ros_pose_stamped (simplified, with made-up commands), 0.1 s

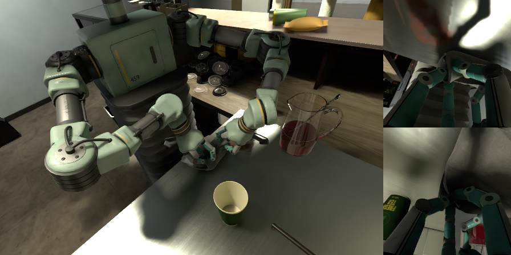R 410 2 958, 36 17 -92, -21 97 10, 14, tips 0 5 144, 16 12 144, -14 15 144. L 394 121 959, -52 -10 -85, 77 -50 -41, 13, tips 0 19 144, -7 1 143, -17 -6 144. Camera 769 -218 1519, -65 35 -68, 59 79 -15
right_pose: {position: {x: 0.4099, y: 0.0018, z: 0.9581}, orientation: {x: -0.093, y: 0.975, z: 0.067, w: 0.190}}
right_gripper: {position: 0.0142}
right_thumb: {thumb_x: 0.0000, thumb_y: 0.0050, thumb_z: 0.1436}
right_index: {index_x: 0.0157, index_y: 0.0121, index_z: 0.1442}
right_middle: {middle_x: -0.0140, middle_y: 0.0150, middle_z: 0.1444}
left_pose: {position: {x: 0.3939, y: 0.1214, z: 0.9592}, orientation: {x: -0.825, y: -0.494, z: 0.259, w: 0.094}}
left_gripper: {position: 0.0135}
left_thumb: {thumb_x: 0.0000, thumb_y: 0.0188, thumb_z: 0.1438}
left_index: {index_x: -0.0067, index_y: 0.0011, index_z: 0.1430}
left_middle: {middle_x: -0.0175, middle_y: -0.0063, middle_z: 0.1442}

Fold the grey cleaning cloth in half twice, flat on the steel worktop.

right_pose: {position: {x: 0.4434, y: 0.0082, z: 0.9458}, orientation: {x: -0.093, y: 0.975, z: 0.067, w: 0.190}}
right_gripper: {position: 0.0176}
right_thumb: {thumb_x: 0.0000, thumb_y: 0.0250, thumb_z: 0.1275}
right_index: {index_x: -0.0113, index_y: -0.0069, index_z: 0.1243}
right_middle: {middle_x: 0.0099, middle_y: -0.0059, middle_z: 0.1251}
left_pose: {position: {x: 0.4265, y: 0.1279, z: 0.9467}, orientation: {x: -0.845, y: -0.508, z: 0.163, w: 0.035}}
left_gripper: {position: 0.0179}
left_thumb: {thumb_x: 0.0000, thumb_y: -0.0024, thumb_z: 0.1322}
left_index: {index_x: -0.0306, index_y: 0.0171, index_z: 0.1166}
left_middle: {middle_x: 0.0113, middle_y: 0.0070, middle_z: 0.1249}
